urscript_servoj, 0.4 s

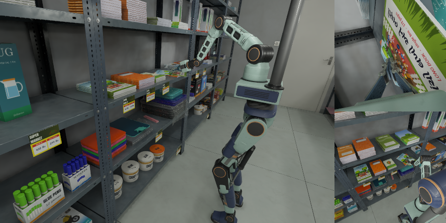R joints 31 57 1 92 -33 -38 107, 745 -299 972, 91 -13 -40, -40 5 -92, 0. Torso joints 422. Base. Camera -66 1200 1263, 45 -81 -38, -86 -51 5
servoj([0.5362, 0.9919, 0.0236, 1.6023, -0.5786, -0.6596, 1.8662])
rq_move(255)
set_torso([0.422])
set_base([0.000, 0.000, 0.0000])

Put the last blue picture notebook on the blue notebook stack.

servoj([0.5475, 0.9553, 0.0299, 1.6339, -0.5979, -0.6385, 1.8765])
set_base([0.000, 0.000, -0.0001])
